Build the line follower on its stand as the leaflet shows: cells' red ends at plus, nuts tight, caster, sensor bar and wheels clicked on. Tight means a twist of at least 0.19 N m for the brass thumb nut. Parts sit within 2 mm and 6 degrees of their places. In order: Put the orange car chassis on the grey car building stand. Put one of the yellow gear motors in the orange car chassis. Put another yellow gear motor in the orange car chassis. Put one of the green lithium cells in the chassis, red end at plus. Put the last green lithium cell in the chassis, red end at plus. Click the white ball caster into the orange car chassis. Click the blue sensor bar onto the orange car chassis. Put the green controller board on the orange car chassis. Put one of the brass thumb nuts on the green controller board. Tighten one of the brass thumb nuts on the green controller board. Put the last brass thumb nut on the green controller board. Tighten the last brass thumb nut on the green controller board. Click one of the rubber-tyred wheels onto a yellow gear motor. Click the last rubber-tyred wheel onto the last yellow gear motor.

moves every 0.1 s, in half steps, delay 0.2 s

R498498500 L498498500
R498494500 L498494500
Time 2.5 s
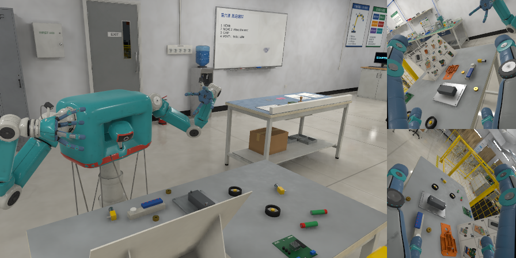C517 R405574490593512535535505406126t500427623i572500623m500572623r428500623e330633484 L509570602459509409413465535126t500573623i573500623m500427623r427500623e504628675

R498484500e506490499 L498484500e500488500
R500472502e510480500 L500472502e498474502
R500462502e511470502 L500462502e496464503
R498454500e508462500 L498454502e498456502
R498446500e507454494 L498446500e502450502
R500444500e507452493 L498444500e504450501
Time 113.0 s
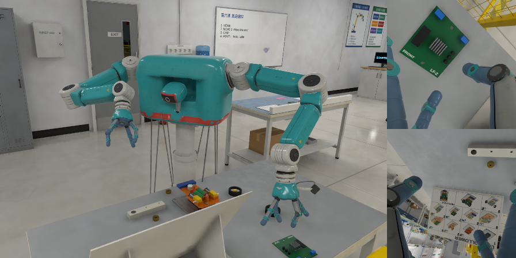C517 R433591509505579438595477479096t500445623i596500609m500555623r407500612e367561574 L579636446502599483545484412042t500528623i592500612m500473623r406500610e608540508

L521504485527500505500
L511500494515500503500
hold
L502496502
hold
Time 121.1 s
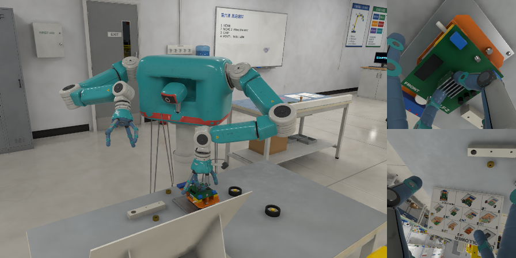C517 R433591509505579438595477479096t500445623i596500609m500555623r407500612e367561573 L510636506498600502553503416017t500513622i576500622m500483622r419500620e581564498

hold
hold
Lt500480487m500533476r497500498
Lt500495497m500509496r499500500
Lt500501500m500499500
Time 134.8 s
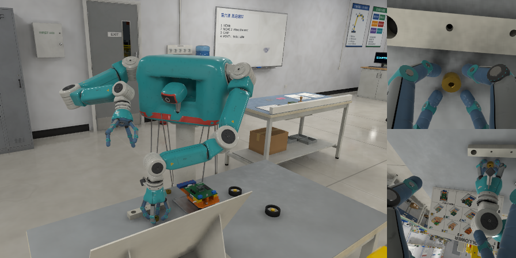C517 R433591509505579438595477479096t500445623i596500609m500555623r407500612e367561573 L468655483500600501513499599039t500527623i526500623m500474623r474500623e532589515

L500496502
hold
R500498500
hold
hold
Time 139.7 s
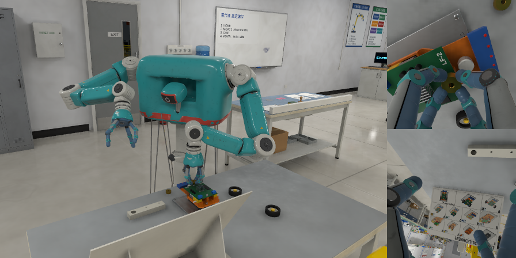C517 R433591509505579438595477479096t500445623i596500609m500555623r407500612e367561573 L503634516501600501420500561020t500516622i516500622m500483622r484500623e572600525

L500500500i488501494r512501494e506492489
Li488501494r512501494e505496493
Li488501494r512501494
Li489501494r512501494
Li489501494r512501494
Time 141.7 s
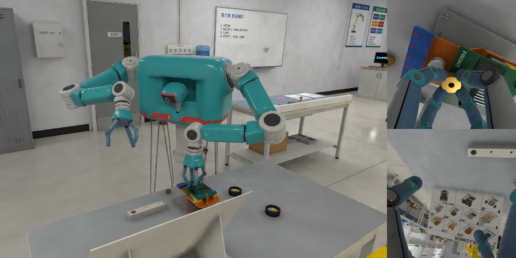C517 R433591509505579438595477479096t500445623i596500609m500555623r407500612e367561573 L503636516500600501600500499020t500516622i517500623m500483622r484500623e572568497

L500494498500620502500i488502494m501510495r511502494
L499494496500620500500i488502494m501510495r511502494
L497494496500620500500i488502495m501510495r511502495
L497494496500622502500i488502495m501511495r511502495
L497496496500622502500i488502495m501511495r511502495
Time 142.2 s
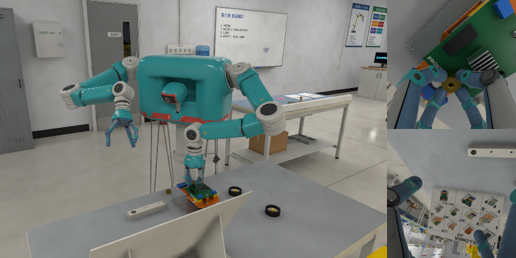C517 R433591509505579438595477479096t500445623i596500609m500555623r407500612e367561573 L504636516501600501543501410020t500516622i517500622m500483623r484500622e568558492

L497496496498620502500i488502494m501511495r512502494
L497494496498620502500i489502494m501511495r512502494
L497494496500620500500i489502495m501511495r512502495
L495496497500622500500i489502495m501511495r512502494
L495496497498610502500i489502495m501511495r512502494
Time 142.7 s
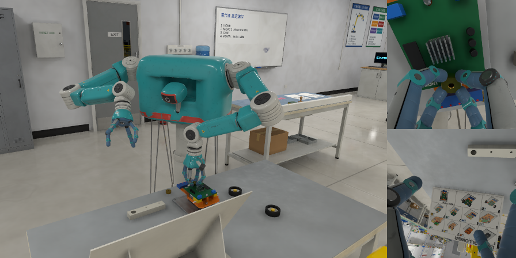C517 R433591509505579438595477479096t500445623i596500609m500555623r407500612e367561573 L503636516500600501437501422020t500516622i516500622m500483622r483500623e562549489

L498496498498566502500i489502495m501511495r512502494
Li489502495r512502494
L498496498500504500500i489502495r512502494
Li489502495r512502494
Li489502495r512502494
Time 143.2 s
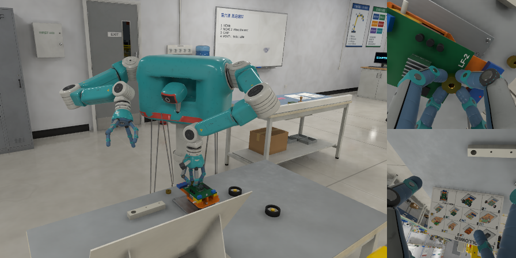C517 R433591509505579438595477479096t500445623i596500609m500555623r407500612e367561573 L503636516501600501403501475020t500516622i516500622m500483622r483500623e559545488

Li489502495r512502494
Li489502495r512502494
Li489502495r512502494
Lt500496499i495501498m500506498r506501498
Lt500501500i499500500m500501500r501500500
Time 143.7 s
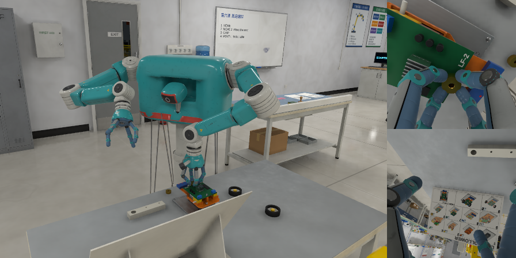C517 R433591509505579438595477479096t500445623i596500609m500555623r407500612e367561573 L503636516501600502403501475020t500516622i516500622m500483622r483500623e558544488

Lt500501500i501500500m500498500r499500500
Lt500503500i503500500m500497500r497500500
Li503500499m500497499r497500499
Li503500500
hold
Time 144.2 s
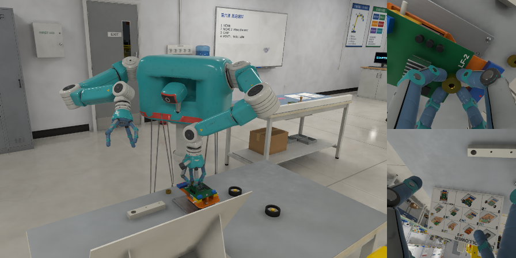C517 R433591509505579438595477479096t500445623i596500609m500555623r407500612e367561573 L503636516501600501403501475026t500518623i518500623m500479623r480500623e559544488

hold
L500488502
L500476502
L500474500500476500500m500501500
L500484502500432500500t500502500i502500500m500500501
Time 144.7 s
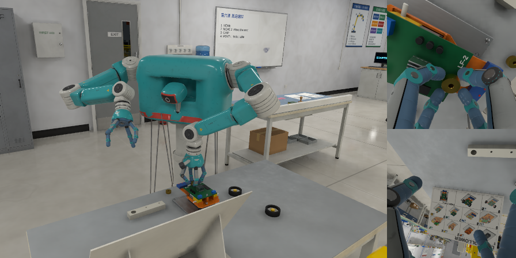C517 R433591509505579438595477479096t500445623i596500609m500555623r407500612e367561573 L503633515501600501404501473028t500520623i520500623m500478622r479500622e559543488

L502494502500400500500r499500501
L500496502498390500500m500499501
L500496502498388498500t500496501i496500501m500505501r507500501
L500498502500388498500i491500501m500505500r505500500
L502498502500388500500t500496500i496500500m500506499r506500499
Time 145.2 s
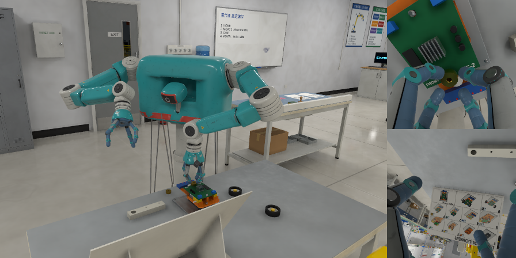C517 R433591509505579438595477479096t500445623i596500609m500555623r407500612e367561573 L503632516500600501455501411029t500521623i521500623m500478624r479500623e564549489

L502496502500390500500t500494500i494500500m500507500r506500500
L500496502498390500500t500496499i496500498m500506498r506500498
L500498502498388498500t500497500i497500500m500503500r503500500
L500498502500390500500t500497499i494500498m500505498r505500498
L500496502500390500500t500493496i490500495m500510495r509500495
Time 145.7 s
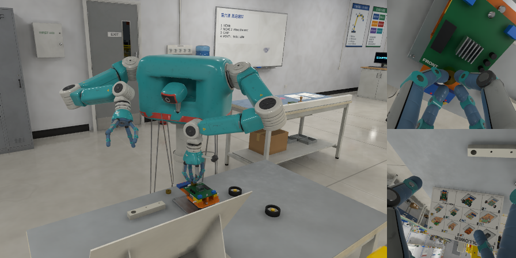C517 R433591509505579438595477479096t500445623i596500609m500555623r407500612e367561573 L503632516500600500562500422013t500514623i513500623m500487623r487500623e569558492

L502496502500388500500t500498499i498500499m500503499r502500499
L500496502498388500500t500502501i503500502m500497502r497500502
L500498502498390498500e505530515
L500498502500390498500
L500496502500388500500
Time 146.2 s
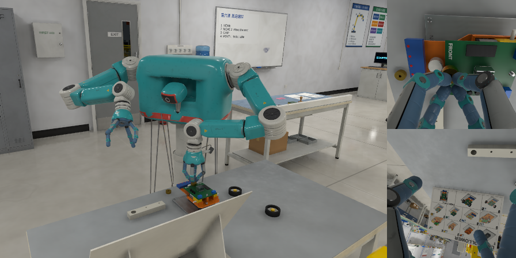C517 R433591509505579438595477479096t500445623i596500609m500555623r407500612e367561573 L503632516501600500600499503010t500512623i511500623m500489623r489500622e572567497

L500496502498388500500i501500500
L502498502498390500500
L500498502500390500500
L500496502500390498500
L500496502498390498500
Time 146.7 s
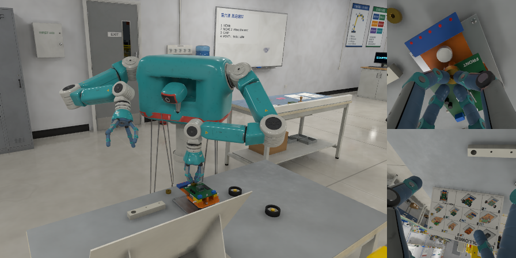C517 R433591509505579438595477479096t500445623i596500609m500555623r407500612e367561573 L503632516500600501549499587012t500513623i513500623m500487623r488500623e574578504

L500498502498388498500
L503498504498388500500e501538533
L502498502498390500500e502522520
L500496502498390500500e500518518
L500500502500414500500
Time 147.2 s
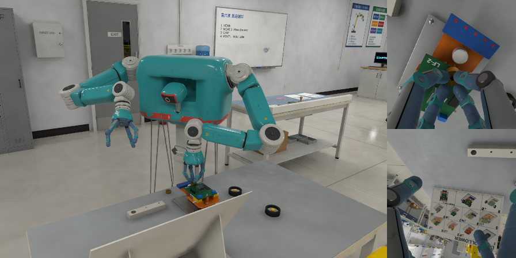C517 R433591509505579438595477479096t500445623i596500609m500555623r407500612e367562573 L503632516501600500441500581012t500513623i513500623m500487623r488500623e575587511

L500508502500458500500
L500510502
L500504502
L500504502500500500500
hold
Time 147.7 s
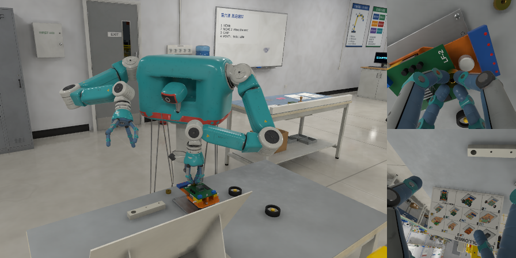C517 R433591509505579438595477479096t500445623i596500609m500555623r407500612e367561573 L503633516500600501420500560012t500513623i513500623m500488623r488500623e575590515

hold
L500504502500524500500
L500508502500562500500
L500508500500588500500r499500501
L500510500502596502500m500499501
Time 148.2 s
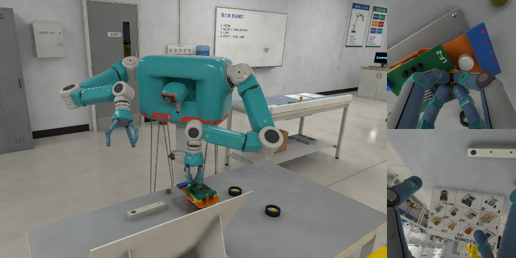C517 R433591509505578438595477479096t500445623i596500609m500555623r407500612e367561574 L503633516501600500440501580012t500513623i513500623m500488623r488500622e575588513

L500510500502598502500
L500510500502598500500r498500501
L500510500502598500500
L502510500502598502500
L502510500502598502500m500498502r498500502
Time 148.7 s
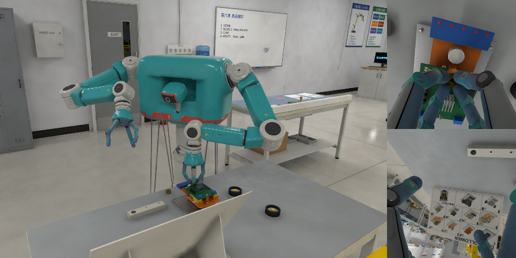C517 R433591509505578438595477479096t500445623i596500609m500555623r407500612e367561574 L503634516501600500524500597011t500513623i513500623m500489622r488500622e574579505

L502510500502598500500t500499500m500497502
L502512500502598500500
L504512499502598500500
L504512497500600500500m500496503r497500503
L504512497500600500500
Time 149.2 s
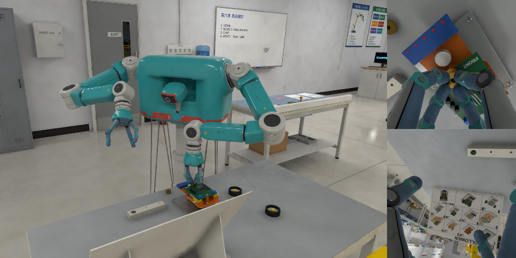C517 R433591509505578438595477479096t500445623i596500609m500555623r407500612e367561574 L503634516500600500587500550011t500513623i513500623m500489622r488500622e573571499

L503510495502598500500t500498500r496500503
L501512496502598500500m500495503
L501512496502598500500
L501510496500598500500m500494503r494500503
L501510496500598500500r493500503
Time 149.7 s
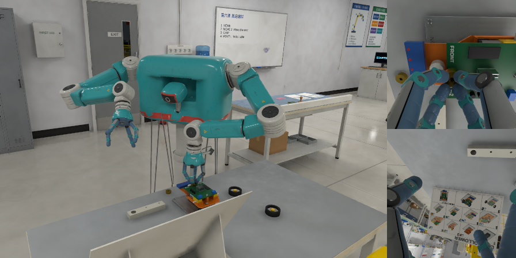C517 R433591509505578438595477479096t500445623i596500609m500555623r407500612e367561574 L503634516500600501589501455011t500513624i514500624m500489623r490500622e570562494

L501510496500598500500t500498499i498500499
L501512494500598500500m500493503r492500503
L499510494500598500500
L499510494500598500500r491500504
L499510496500598500500t500499499i497500499m500493503r491500504
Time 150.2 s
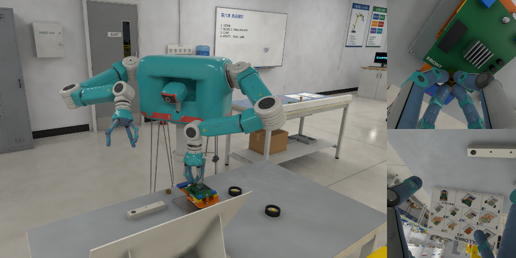C517 R433591509505578438595477479096t500445623i596500609m500555623r407500612e367561573 L503634517500600501530501405011t500512623i514500624m500488623r490500622e567555491

L499510496498598500500r490500504
L499510494498598500500i496500499m500493504
L497510495500598500500r489500505
L497510495500598500500m500493504
L497510496500598502500t500501500i495500498r489500504
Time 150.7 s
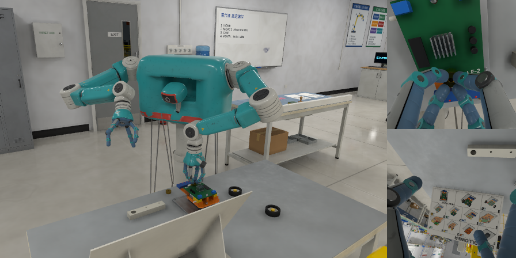C517 R433591509505578438595477479096t500445623i596500609m500555623r407500612e367561573 L503634516501600501437502422011t500512622i514500624m500487623r489500623e561547488

L499510496500598502500t500501501r489500504
L500510498498598502500
L500510498498570500500i495500498
L499510496500532500500r490500503
Li494500497r503500498
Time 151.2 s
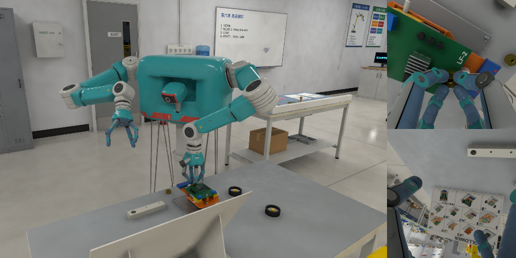C517 R433591509505578438595477479096t500445623i596500609m500555623r407500612e367561573 L503634516501600501401501483013t500513623i514500624m500486623r481500626e556540487

Lm500496503r507500497
L500498500500500500500r508500497
L500494500498502502500
L502488500496500503500i499500499m500497501
L504488499496466503500i503500502m500499501
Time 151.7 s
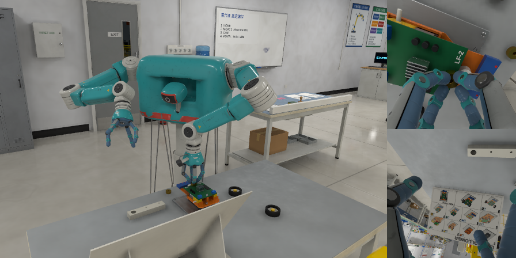C517 R433591508505579438595477479096t500445623i596500609m500555623r407500612e367561573 L503633516501600501401501487016t500513623i509500621m500484626r486500623e555539487

L502490502498420500500i504500502m500503499
L502496502500392500500m500504498
L500498500500384500500
L500498500498382500500
L500496502498382498500m500501499
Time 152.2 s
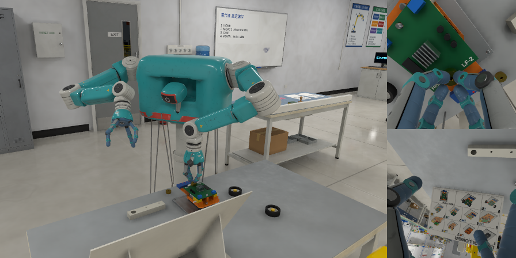C517 R433591508505579438595477479096t500445623i596500609m500555623r407500612e367561573 L503632516501600500434501425013t500513623i512500623m500486624r487500623e561544488

L503496504498382498500
L502498502498382500500
L500498502498382500500
L500498502500382500500
L500496502500384500500
